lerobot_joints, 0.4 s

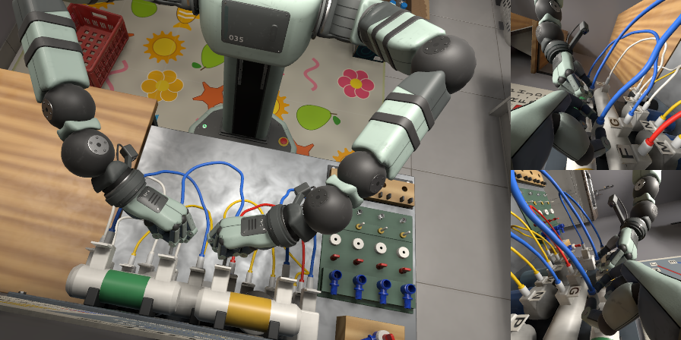R joints 129 29 46 84 1 -28 -96, 636 -51 331, 48 21 -85, 3 97 26, 2, tips 13 28 91, 15 49 93, 5 38 53, -8 36 47. L joints 128 24 45 78 -1 -34 -91, 638 36 328, 40 -22 -89, -2 97 -25, 2, tips 14 -28 90, 15 -47 93, 5 -38 53, -8 -36 47. Torso joints 725. Base. Camera 755 46 956, -41 2 -91, -17 98 10
{"right_j1.pos": 129.1, "right_j2.pos": 28.6, "right_j3.pos": 45.9, "right_j4.pos": 83.8, "right_j5.pos": 1.1, "right_j6.pos": -27.8, "right_j7.pos": -96.4, "right_grip.pos": 3, "right_thumb_x.pos": 13.2, "right_thumb_y.pos": 28.2, "right_thumb_z.pos": 90.7, "right_index_x.pos": 15.1, "right_index_y.pos": 48.6, "right_index_z.pos": 92.6, "right_middle_x.pos": 5.4, "right_middle_y.pos": 37.5, "right_middle_z.pos": 53.0, "right_ring_x.pos": -8.5, "right_ring_y.pos": 35.8, "right_ring_z.pos": 47.1, "left_j1.pos": 127.5, "left_j2.pos": 24.2, "left_j3.pos": 44.8, "left_j4.pos": 77.9, "left_j5.pos": -1.3, "left_j6.pos": -33.6, "left_j7.pos": -91.4, "left_grip.pos": 2, "left_thumb_x.pos": 13.6, "left_thumb_y.pos": -28.1, "left_thumb_z.pos": 90.3, "left_index_x.pos": 15.3, "left_index_y.pos": -47.4, "left_index_z.pos": 92.5, "left_middle_x.pos": 5.0, "left_middle_y.pos": -37.7, "left_middle_z.pos": 53.0, "left_ring_x.pos": -8.3, "left_ring_y.pos": -35.9, "left_ring_z.pos": 46.5, "t1.pos": 725.4, "forward.pos": 0.0, "left.pos": 0.0, "turn_left.pos": 0.0}

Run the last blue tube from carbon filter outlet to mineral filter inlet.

{"right_j1.pos": 128.4, "right_j2.pos": 27.8, "right_j3.pos": 46.0, "right_j4.pos": 81.9, "right_j5.pos": 0.9, "right_j6.pos": -28.7, "right_j7.pos": -96.3, "right_grip.pos": 0, "right_thumb_x.pos": 16.4, "right_thumb_y.pos": 45.0, "right_thumb_z.pos": 81.5, "right_index_x.pos": 18.9, "right_index_y.pos": 32.5, "right_index_z.pos": 82.0, "right_middle_x.pos": 5.4, "right_middle_y.pos": 37.6, "right_middle_z.pos": 52.9, "right_ring_x.pos": -8.4, "right_ring_y.pos": 35.1, "right_ring_z.pos": 47.4, "left_j1.pos": 126.7, "left_j2.pos": 23.4, "left_j3.pos": 44.9, "left_j4.pos": 75.8, "left_j5.pos": -1.4, "left_j6.pos": -34.4, "left_j7.pos": -91.1, "left_grip.pos": 0, "left_thumb_x.pos": 16.6, "left_thumb_y.pos": -44.5, "left_thumb_z.pos": 80.7, "left_index_x.pos": 19.3, "left_index_y.pos": -31.3, "left_index_z.pos": 81.5, "left_middle_x.pos": 5.0, "left_middle_y.pos": -37.8, "left_middle_z.pos": 53.1, "left_ring_x.pos": -8.3, "left_ring_y.pos": -36.0, "left_ring_z.pos": 46.4, "t1.pos": 725.5, "forward.pos": -0.1, "left.pos": 0.0, "turn_left.pos": 0.0}
